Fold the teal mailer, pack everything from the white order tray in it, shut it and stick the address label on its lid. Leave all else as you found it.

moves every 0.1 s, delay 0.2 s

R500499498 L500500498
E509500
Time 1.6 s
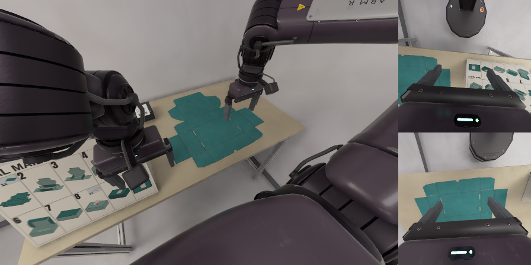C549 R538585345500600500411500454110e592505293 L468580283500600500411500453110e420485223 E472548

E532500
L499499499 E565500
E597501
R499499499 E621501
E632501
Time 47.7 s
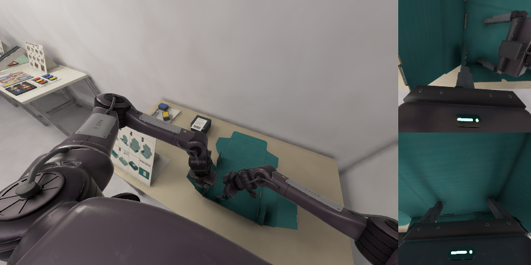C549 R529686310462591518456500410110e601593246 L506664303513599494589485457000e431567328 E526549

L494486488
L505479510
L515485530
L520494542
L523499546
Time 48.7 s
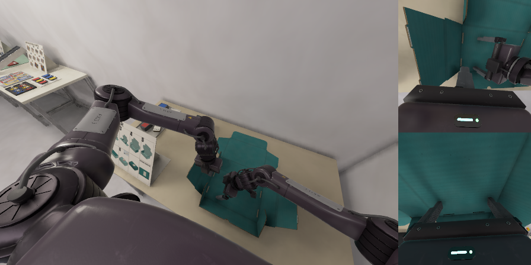C549 R529686310462591518456500410110e601593246 L514656318513599493589485457000e437561330 E526549

L523501546
L523501546
L522501546
L521502545
L519507540
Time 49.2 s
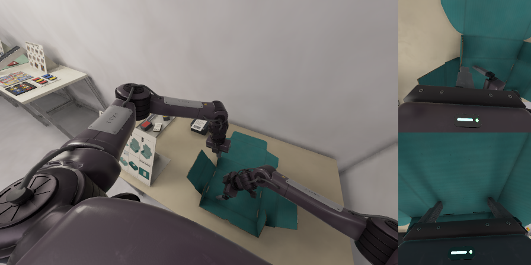C549 R529686310462591518456500410110e601593246 L527657343513599493589486457000e452561331 E526549

L515514532
L507522517
L501527505
L497527499
L497523496
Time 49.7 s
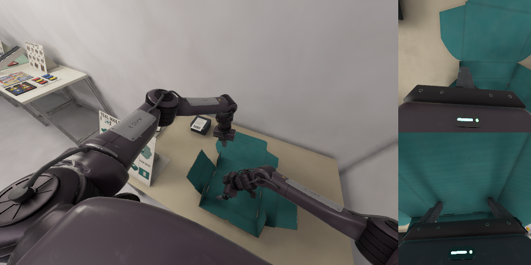C549 R529686310462591518456500410110e601593246 L536663362513599493589485457000e471565327 E526549

L496514494
L496504493
hold
hold
hold
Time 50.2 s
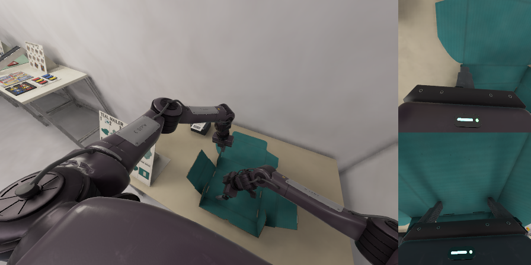C549 R529686310462591518456500410110e601593246 L536673360513599494589486457000e471570326 E526549

hold
hold
L498500499
L497501500
hold
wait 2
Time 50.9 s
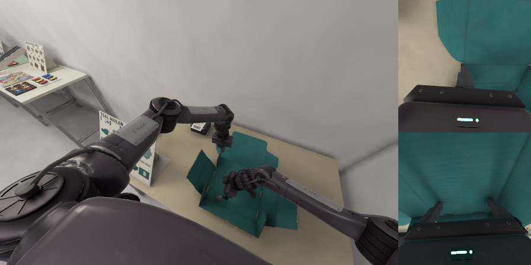C549 R529686310462591518456500410110e601593246 L535673360513599494589486457000e471570326 E526549

L498499496
L497497493
L495494492
L492491489
L491489485502500499500e479491506
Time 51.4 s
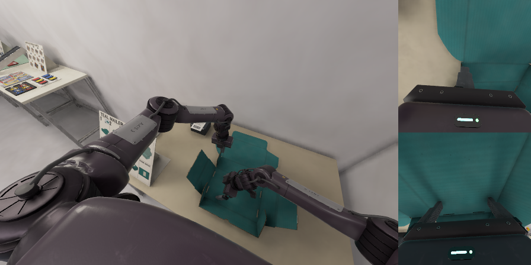C549 R529686310462591518456500410110e601593246 L534672358513599494589486457000e469570326 E526549

L490489483504499498500e474491506
L489489480506499497500
L488490477507499497500
L487493475507499496500
L487496474507499496500
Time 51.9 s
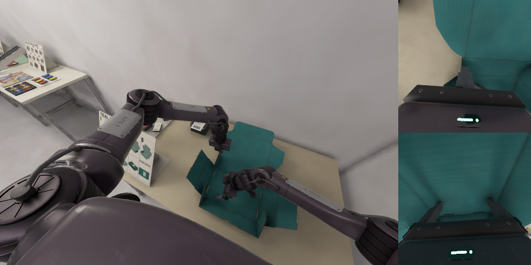C549 R529686310462591518456500410110e601593245 L530665351517598504589486457000e455565330 E526549

L486500473507499496500
L487503473507499497500
L487506475507499497500
L488509478507499497500
L489510481506499497500
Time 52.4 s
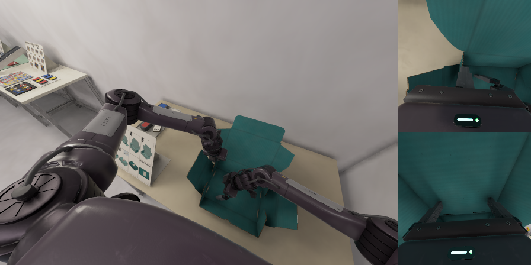C549 R529686310462591518456500410110e601593246 L525663338525595520589486456000e440565330 E526549

L491510484504499498500
L492510488503499498500
L494509491503499499500e499504499
L496509496e501502501
R500506498500500500484 L499508499e503503500
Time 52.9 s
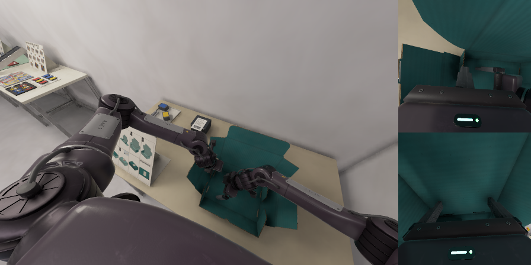C549 R529686311462591518456500410110e601593246 L521666330530591530589485457000e434568328 E526549

R502497497 L499507501500500500500e502502500
R506485495500500499500
R514468492499500497500
R522460486497500494500e519475497
R530461480495500489500
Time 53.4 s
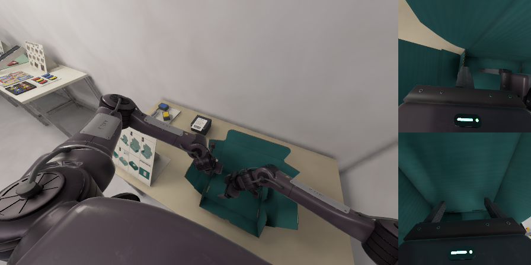C549 R532681309463591518456500410094e603592245 L521667329530590531589485456000e435568328 E526549

R536466475493500485500
R538468473491500483500
R538469472491500483500e508463510
R535474467493500485500e510455507
R533481460494500488500e513456497
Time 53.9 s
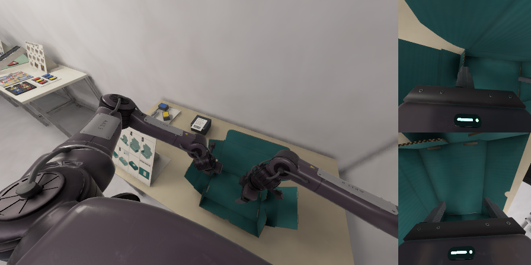C549 R549661297486599507456501410094e612578244 L521667329530590531589485456000e434568328 E526549

R528491453496500493500e515466484
R522500452e517480472
R516508459e514495470
R512513471499500500500e509505476
R507517486
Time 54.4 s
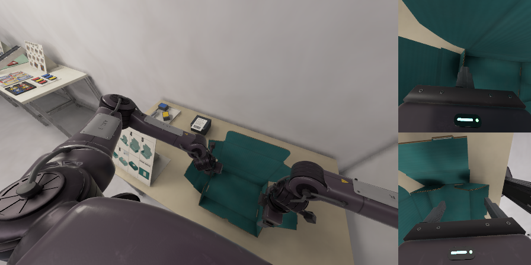C549 R564656274500600501456501410094e620559237 L521667329530590531589485456000e434568328 E526549

R502519498
R500512502
hold
hold
hold
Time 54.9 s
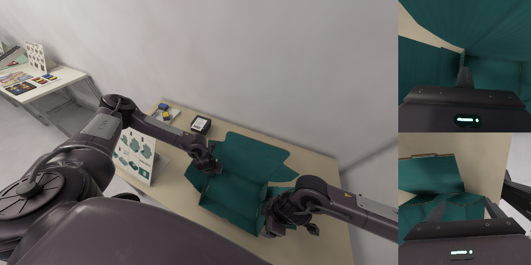C549 R567663269500600500456500410094e622563231 L521667329530590531589485456000e434568328 E526549

R500501505500501500500
R500502511
R503502514500501500500
R506501515
R507500516
